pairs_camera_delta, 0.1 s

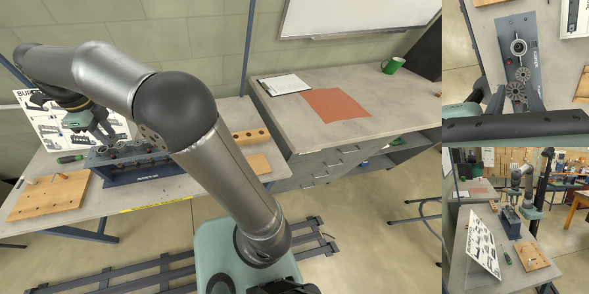R -369 -36 491, 0 61 79, -13 -79 61, 36. Base. Camera 635, 0 -60 -80

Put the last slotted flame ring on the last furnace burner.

position x=-52 y=+5 z=+9 rotation rx=+0.5 ry=-2.1 rz=-2.4 grip=-10 | base forward=+0 left=+0 turn_left=+0.0
